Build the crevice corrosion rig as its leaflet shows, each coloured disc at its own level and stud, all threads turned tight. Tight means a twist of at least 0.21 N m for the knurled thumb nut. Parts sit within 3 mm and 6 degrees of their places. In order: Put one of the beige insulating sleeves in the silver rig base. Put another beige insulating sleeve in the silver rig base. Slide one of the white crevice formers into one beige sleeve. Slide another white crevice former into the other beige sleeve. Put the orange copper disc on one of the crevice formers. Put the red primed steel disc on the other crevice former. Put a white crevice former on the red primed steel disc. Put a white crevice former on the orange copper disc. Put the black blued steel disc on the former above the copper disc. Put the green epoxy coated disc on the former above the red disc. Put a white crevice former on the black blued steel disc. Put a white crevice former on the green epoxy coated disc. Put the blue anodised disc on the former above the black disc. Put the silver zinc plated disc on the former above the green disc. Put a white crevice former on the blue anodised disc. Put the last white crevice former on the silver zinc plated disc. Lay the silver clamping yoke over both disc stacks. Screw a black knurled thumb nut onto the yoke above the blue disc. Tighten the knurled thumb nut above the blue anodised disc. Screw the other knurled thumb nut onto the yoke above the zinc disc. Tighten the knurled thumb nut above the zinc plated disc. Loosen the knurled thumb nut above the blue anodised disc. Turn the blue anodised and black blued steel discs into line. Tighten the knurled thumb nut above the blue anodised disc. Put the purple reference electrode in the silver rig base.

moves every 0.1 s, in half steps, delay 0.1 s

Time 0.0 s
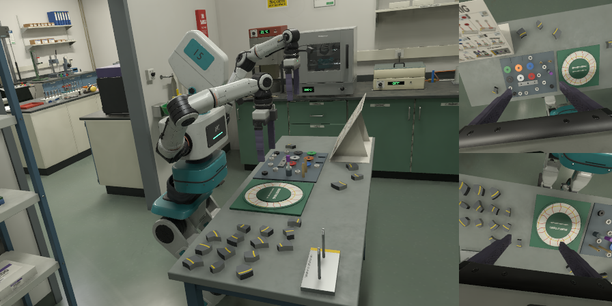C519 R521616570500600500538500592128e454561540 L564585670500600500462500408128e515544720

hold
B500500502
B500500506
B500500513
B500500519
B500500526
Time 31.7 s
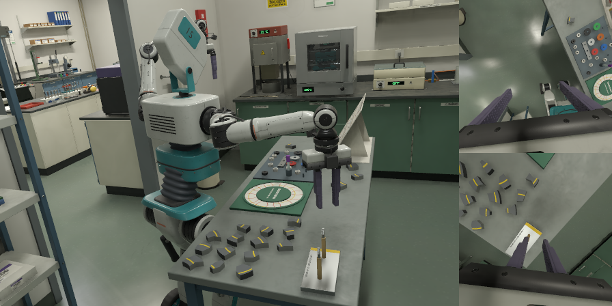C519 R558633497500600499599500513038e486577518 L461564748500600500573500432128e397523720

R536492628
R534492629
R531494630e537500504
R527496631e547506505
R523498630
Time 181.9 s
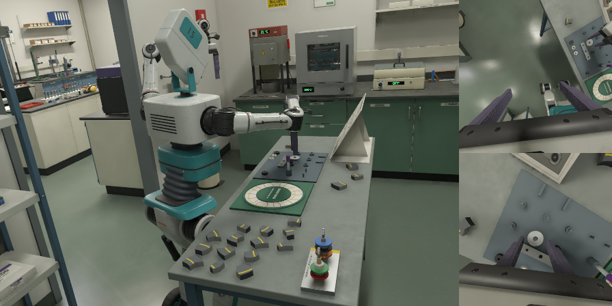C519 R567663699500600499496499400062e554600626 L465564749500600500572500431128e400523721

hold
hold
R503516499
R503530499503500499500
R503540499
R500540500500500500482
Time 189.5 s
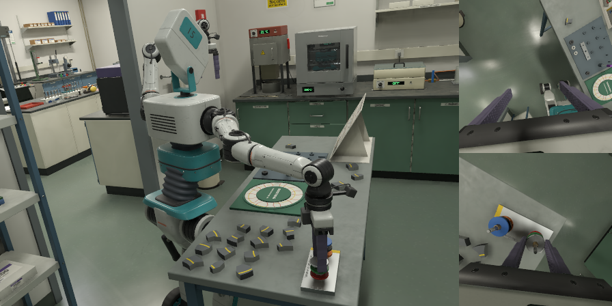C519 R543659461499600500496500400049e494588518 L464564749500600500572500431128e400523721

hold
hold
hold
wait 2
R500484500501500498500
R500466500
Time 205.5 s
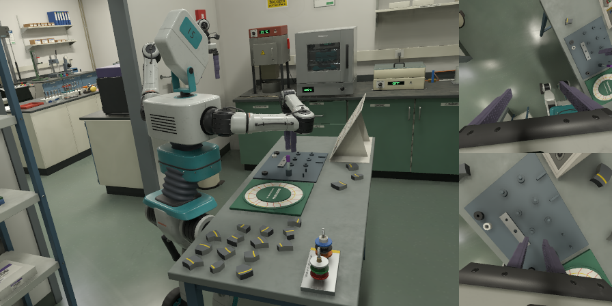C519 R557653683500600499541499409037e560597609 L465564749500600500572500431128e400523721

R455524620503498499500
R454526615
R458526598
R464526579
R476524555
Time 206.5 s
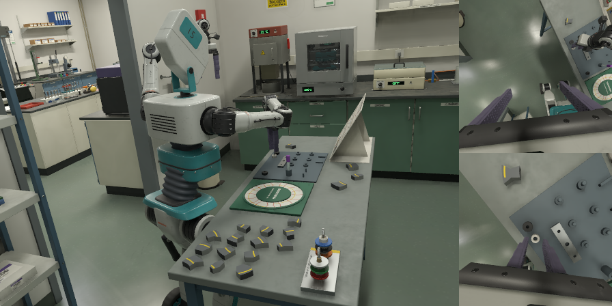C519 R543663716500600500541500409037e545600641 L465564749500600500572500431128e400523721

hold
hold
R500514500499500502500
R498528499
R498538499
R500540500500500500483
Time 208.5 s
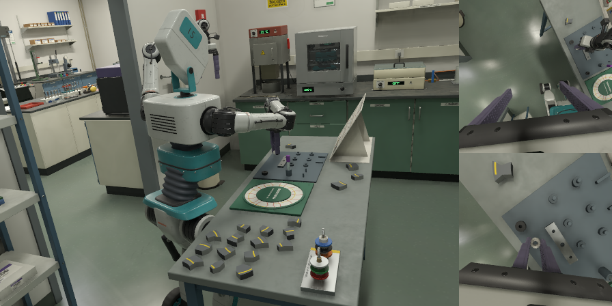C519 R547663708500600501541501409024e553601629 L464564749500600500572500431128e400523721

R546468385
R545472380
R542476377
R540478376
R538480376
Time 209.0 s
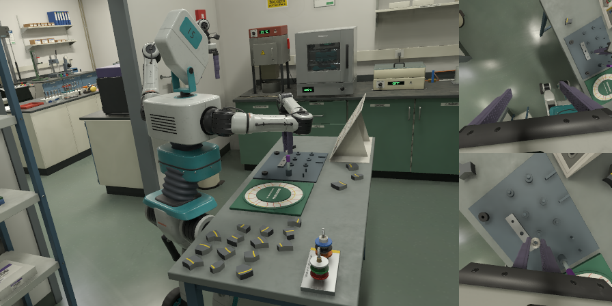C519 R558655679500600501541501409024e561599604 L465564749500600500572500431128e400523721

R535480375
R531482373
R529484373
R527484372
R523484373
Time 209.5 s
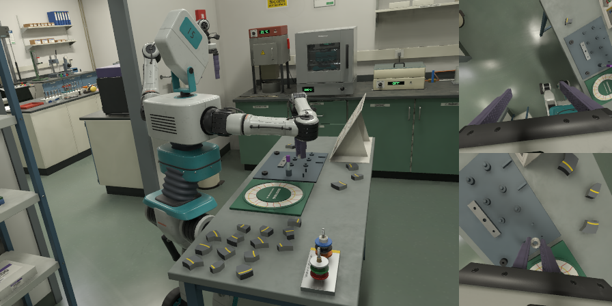C519 R568650641500600501541501409024e555593563 L465564749500600500572500431128e400523721

R519486371
R516484373498500499500
R512486372
R511488371
R507488370e415472430
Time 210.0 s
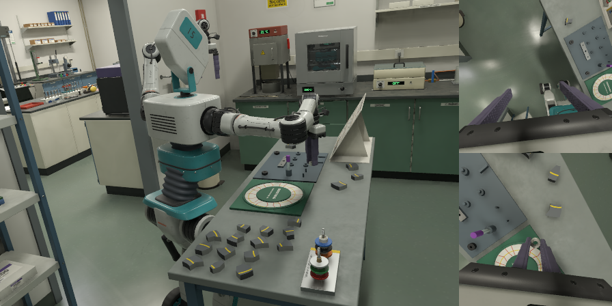C519 R572646609500600500541500409024e540585541 L465564749500600500572500431128e400523721

R502488370e411482437
R500488372
R496488370497500501500
R492490371
R489490372
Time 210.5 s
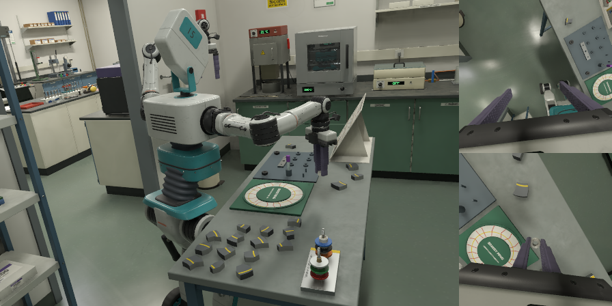C519 R572642569500600500541501409024e510578522 L464564749500600500572500431128e400523721

R487490372e429498479
R483492372e432500484
R481494372e442500490
R476492372e447498493
R472492373e453500495
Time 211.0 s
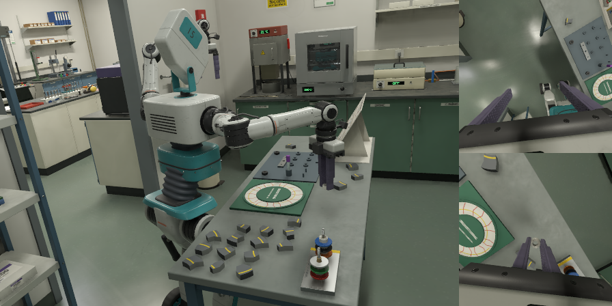C519 R567640533500600501541501409024e492578518 L464564749500600500572500431128e400523721

R469496374e465500497
R468496374e471498499
R465496375e479500499
R462498378e487502500
R460500378e496502501
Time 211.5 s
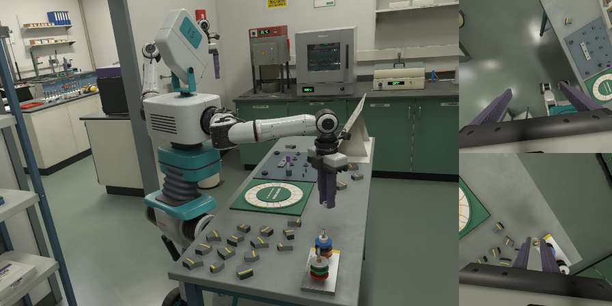C519 R557639498500600501541501409024e485578518 L464564749500600500572500431128e400523721

R458502379e504502501
R456504385e519502500
R461508399e529502501
R468510418e531506502
R477512442
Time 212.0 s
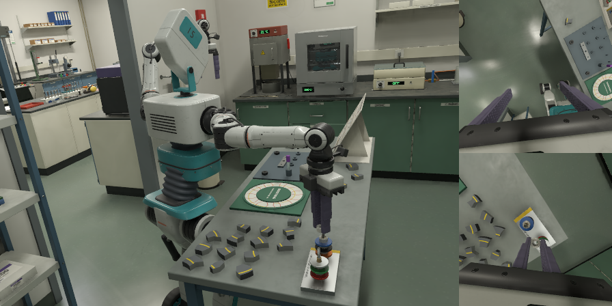C519 R545640468500600501541501409024e491579518 L464564749500600500572500431128e400523721

R486514464
R495510482
R502506494
hold
R502500501
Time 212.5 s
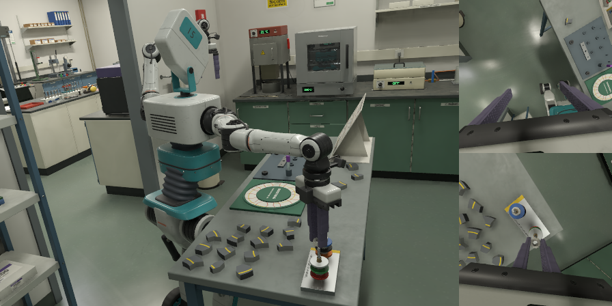C519 R542643461500600500541500409024e494580518 L465564749500600500572500431128e400523721

hold
hold
R502510501
R501520503
R499530502
R498536499
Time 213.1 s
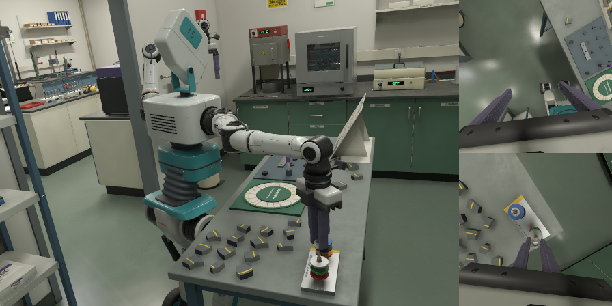C519 R543645461500600500541500409024e494582518 L465564749500600500572500431128e400523721

R500542500
R500542500
R501530498
R500516500
hold
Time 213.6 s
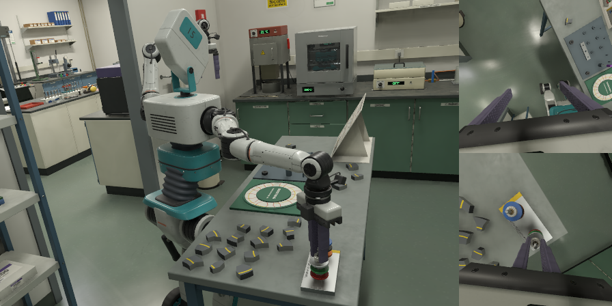C519 R543655461500600500541500409024e493587518 L465564749500600500572500431128e400523721

hold
hold
R500500500500500500513
hold
hold
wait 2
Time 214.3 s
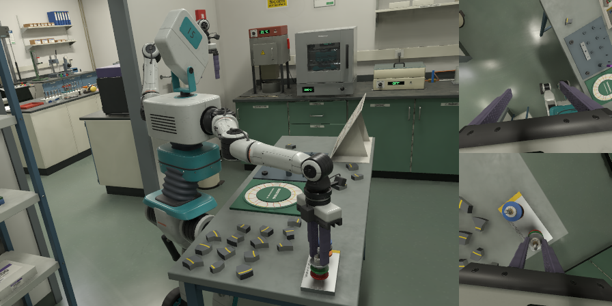C519 R543656461500600500541500409037e493587518 L465564749500600500572500431128e400523721

hold
hold
R500484500
R500466500501500498500
R501446503
R505430512502498501505
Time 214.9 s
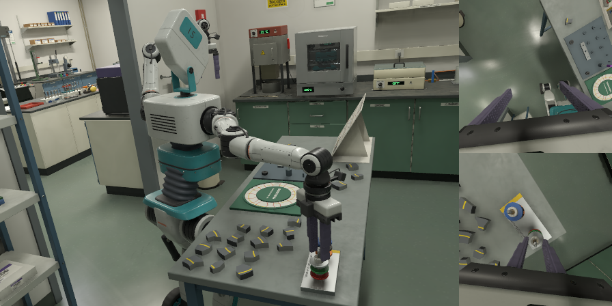C519 R543649461501600500541500409037e493583518 L464564749500600500572500431128e400523721

R520432542502496501500
R537444575500494500500e468478500
R545458601500492500500
R549472615500488500500
R549482621502488501500
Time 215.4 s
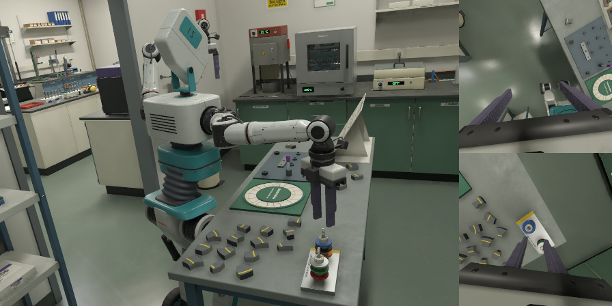C519 R552634483500600499548499412042e486576518 L464564749500600500572500431128e400523721

R548488625502488501500
R543494626502488501500e508502501
R541498627503488499500
R538500628504488499500
R535502631504488501500
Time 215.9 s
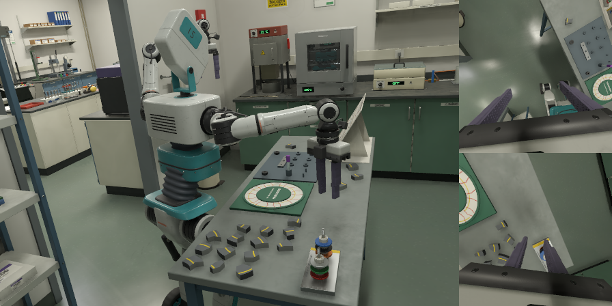C519 R563632513500600499557499418042e488575518 L464564749500600500572500431128e400523721

R532504633502486501500e543504504
R529506631503486499500e549508505
R525506630503488499500e556504510
R520508631502488501500e567504515
R516510631502488501500e572508519
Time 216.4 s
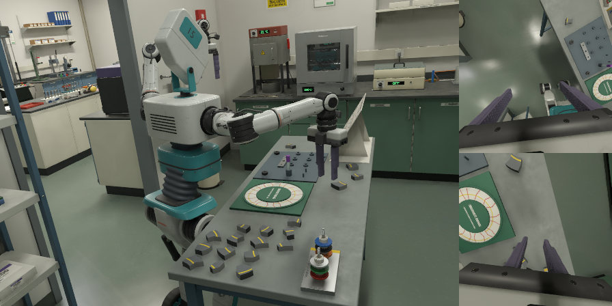C519 R571634549500600499566499425042e500575520 L464564749500600500572500431128e400523721

R512510632503488499500e576512525
R508512631503488499500e579516530
R506514630502488501500
R501514631502488501500
R498514630502488501500
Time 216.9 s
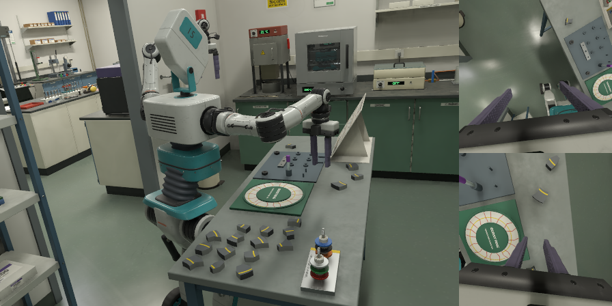C519 R574637589500600500575500434042e528580531 L465564749500600500572500431128e400523721

R493516630503486499500
R491518630503486499500
R488518628500488500500
R485518630500488500500
R479522630503488499500e560534606
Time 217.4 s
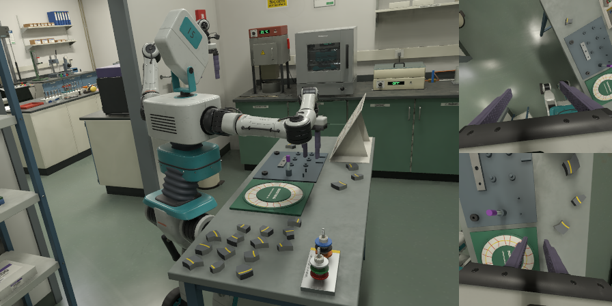C519 R571642625500600499583500444042e551591555 L465564749500600500572500431128e400523721

R475522627503488499500
R474522626503488499500
R472526625502488501500
R468528624502488501500
R464530623501488498500
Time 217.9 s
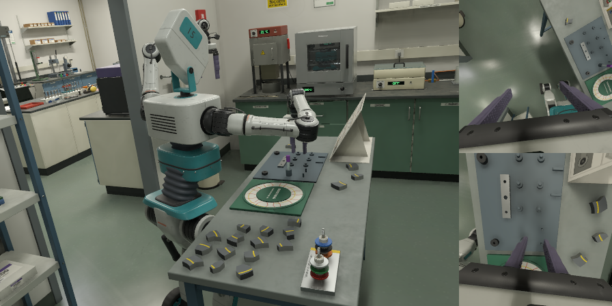C519 R563649660499600500588501453042e561599588 L465564749500600500572500431128e400523721

R463534620501488498500
R463538614503488499500
R466538596503490499500
R471538577
R481536553502498501500
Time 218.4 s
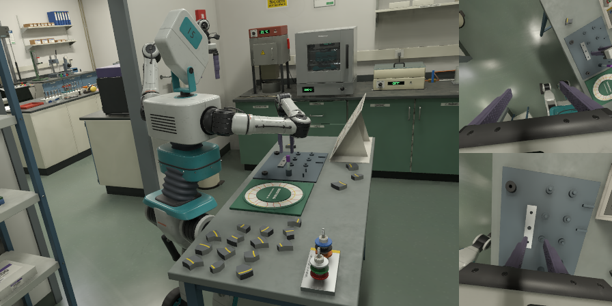C519 R554659689500600499592500461042e557604616 L464564749500600500572500431128e400523721

R490530530
R496518511
R499508502
hold
hold
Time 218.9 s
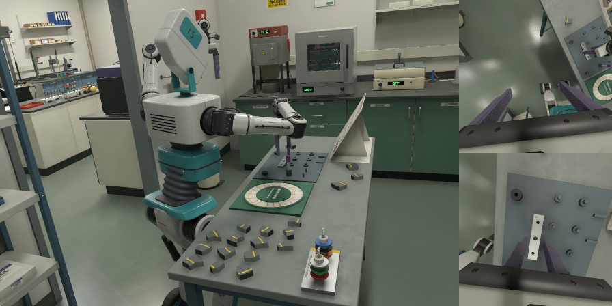C519 R552663693500600500592500462042e556606619 L465564749500600500572500431128e400523721

R500500500
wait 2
R499514502
R501530503
R501538503
R500540500500500500479
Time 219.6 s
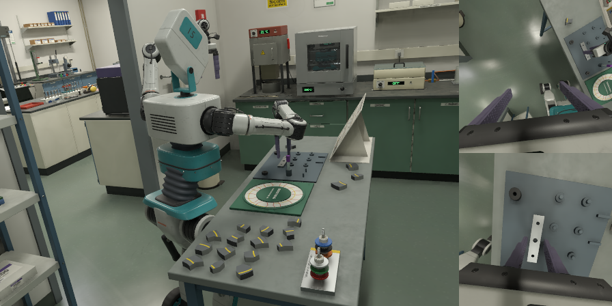C519 R552669693500600500592500462042e555608619 L465564749500600500572500431128e400523721

R500528500
R500510500
hold
hold
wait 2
R501488498
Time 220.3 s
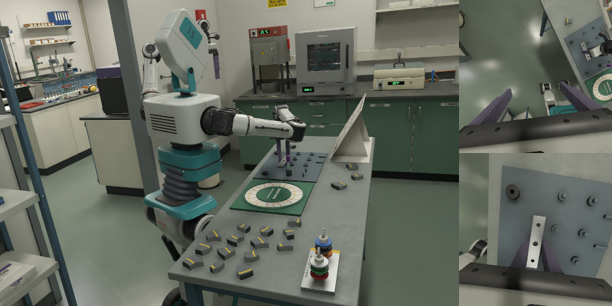C519 R552672694500600500592500462030e555610618 L465564749500600500572500431128e400523721

R501470498
R503438497
R508414490
R521408461
R538416430e526452435
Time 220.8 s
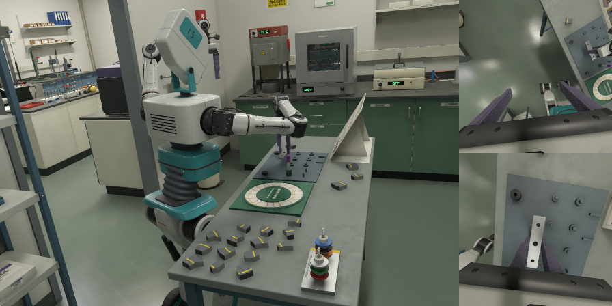C519 R553658691500600500593500462030e557605618 L465564749500600500572500431128e400523721

R549432409500500500500e526446414
R552446397
R551458390
R549464388
R549470383
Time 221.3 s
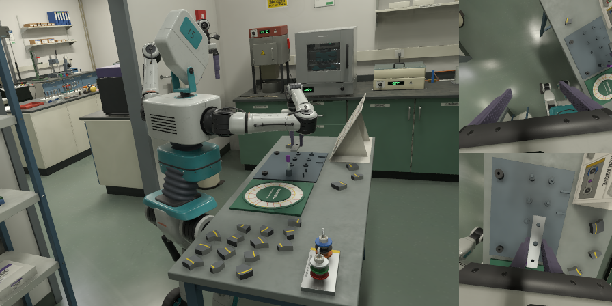C519 R567642664500600501592500462030e562594594 L465564749500600500572500431128e400523721

R545474382
R539478380
R535480379498498499500
R531482378
R528484376
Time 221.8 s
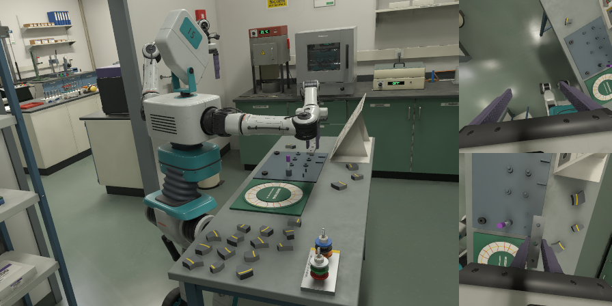C519 R578636631500600501593500463030e556591565 L465564749500600500572500431128e400523721

R524486375
R518488373
R514490374
R509492375
R504494373
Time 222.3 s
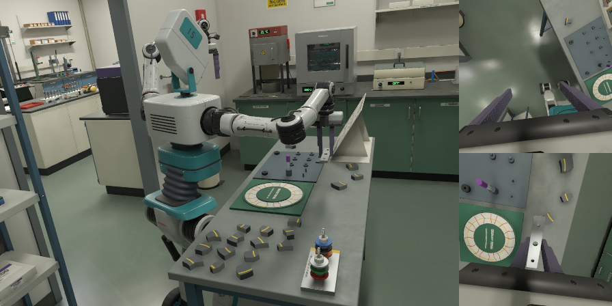C519 R583633593500600501593500463030e536584537 L465564749500600500572500431128e400523721

R499494374
R495494374
R488496374499498502500e429488460
R484498375e431492467
R480500374498500499500e430492471
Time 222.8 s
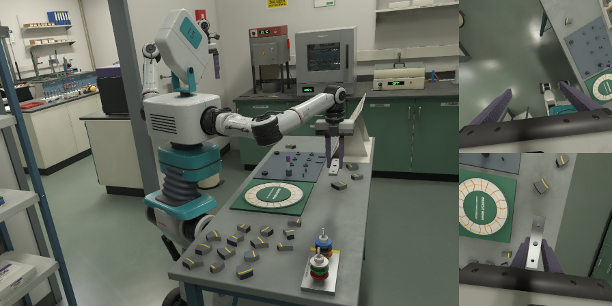C519 R582632561500600501593501464030e519580526 L465564749500600500572500431128e400523721

R474500374e432496476
R471500377e441500481
R466502379
R461504380
R458506379497498501500
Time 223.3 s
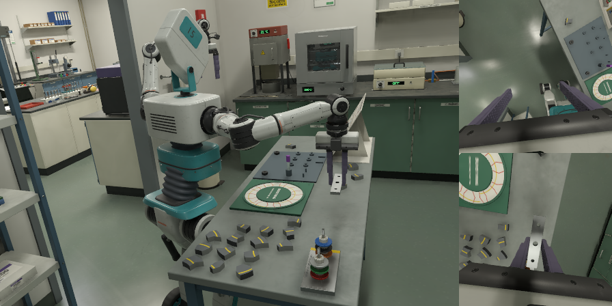C519 R573634527500600501593500464030e501579519 L465564749500600500572500431128e400522721

R454506382e458502495
R449508385e464510495
R447510386
R444512389
R444514395
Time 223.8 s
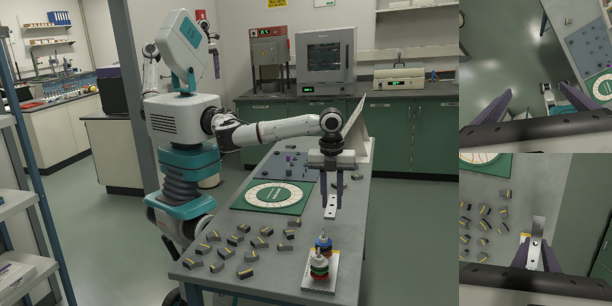C519 R559637494500600501594500465030e490580518 L465564748500600500572500431128e400523721

R449516410
R458518428
R470518450e501514498
R483516469
R494508487
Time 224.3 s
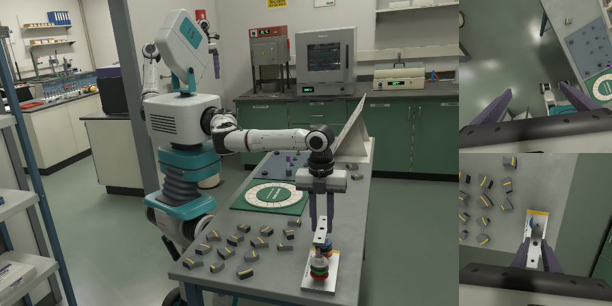C519 R547643473500600501593500465030e487583518 L465564749500600500572500431128e400523721

R499502497
hold
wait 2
R500504500500498500500
R499512502
R499520502
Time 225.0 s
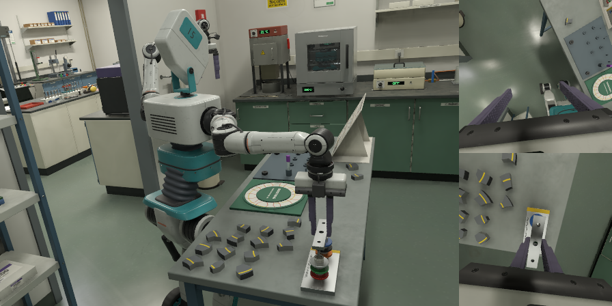C519 R547644473500600500594500465030e487583517 L465564749500600500572500431128e400523721

R498524499
R500526500
R500526500
R500518500
R500510500
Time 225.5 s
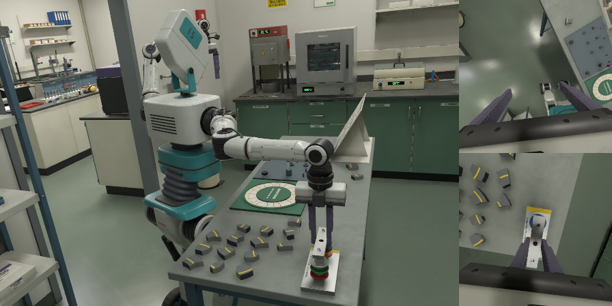C519 R547652473500600500594500465030e486587517 L465564749500600500572500431128e400523721

hold
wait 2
R500500500500500500513
hold
R500498500
hold
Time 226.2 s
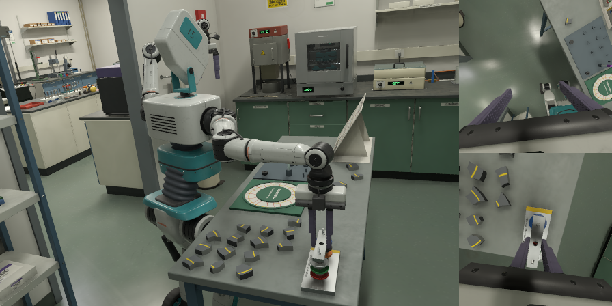C519 R547653473500600500594500465041e487587517 L465564749500600500572500431128e400523721

hold
hold
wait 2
R501486503
R506470508
R522452524498500499500
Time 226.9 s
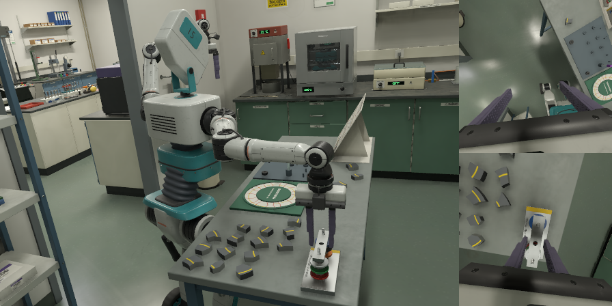C519 R547651473500600500594500465043e487586517 L465564749500600500572500431128e400523721

R538440544
R554440568500498500500e520478502
R566448587502494501500e528484505
R571458597502492501500e536488505
R570468601500492500500
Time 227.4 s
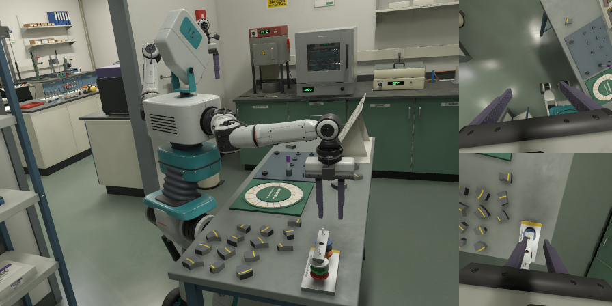C519 R561635490500600500595500468043e493579518 L464564749500600500572500431128e400523721

R567474604500490500500
R563478609503490499500
R560482614503490499500e548478514
R553486616500490500500
R546490618500490500500
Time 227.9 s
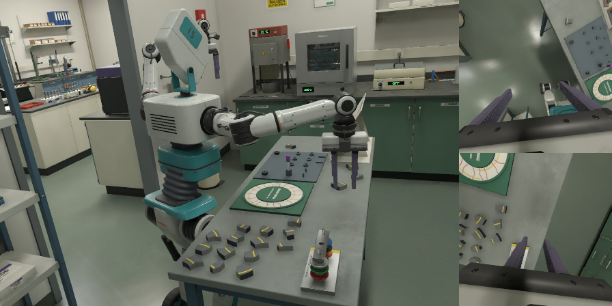C519 R577629517500600499597500476043e503575521 L465564749500600500572500431128e400523721

R541494621503490499500
R534496622503490499500
R524498626502490501500e556516522
R513500626502490501500
R505502628503490499500
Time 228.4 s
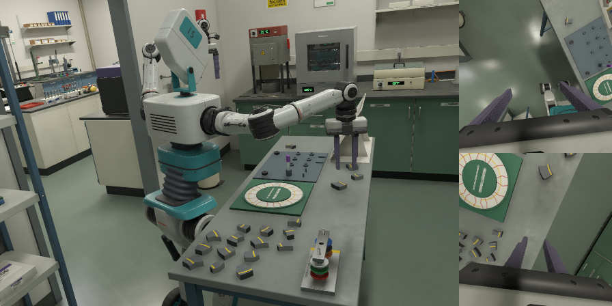C519 R587627551500600499599500485043e518575526 L464564749500600500572500431128e400523721

R493506626500490500500
R482510625500490500500
R472512624502490501500
R462512622502492501500
R453516617502492501500
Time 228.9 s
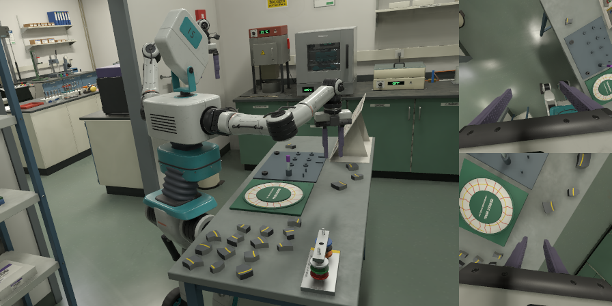C519 R584630590500600499600500495043e536582537 L465564749500600500572500431128e400523721

R444518614502490501500
R437520610502490501500
R430520604502490501500
R425522600502490501500e545526561
R420526598502490501500e544524571
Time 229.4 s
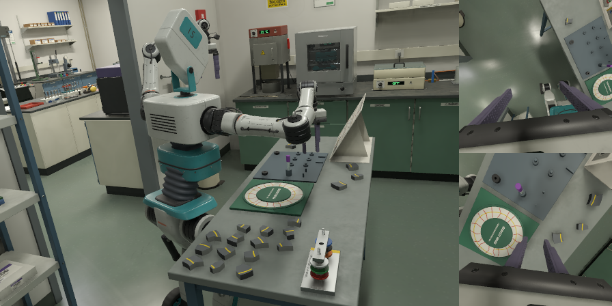C519 R567635620501600499600499505043e550590553 L465564749500600500572500431128e400522721

R415528592502490501500
R413530587501490503500
R409534584501490503500
R407538579502490501500e525524599
R409544573502490501500e518510592
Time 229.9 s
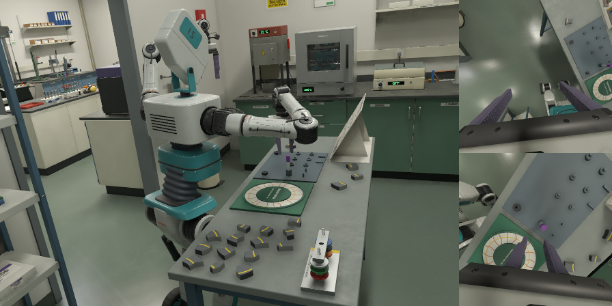C519 R542644645501600499599499514043e560598578 L465564749500600500572500431128e400523721

R415550567501492503500e511510588
R433558550501494503500
R456562532502496501500
R479554514
R494540504
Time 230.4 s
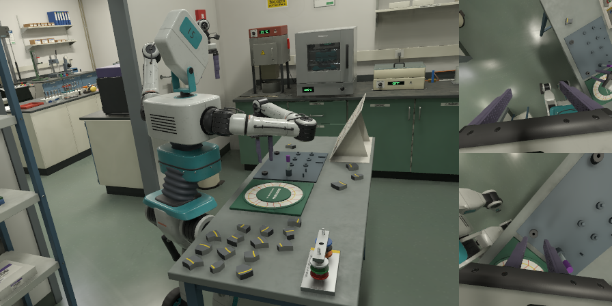C519 R524659659501600499598499520043e560604595 L465564749500600500572500431128e400523721

R500524500
hold
hold
hold
hold
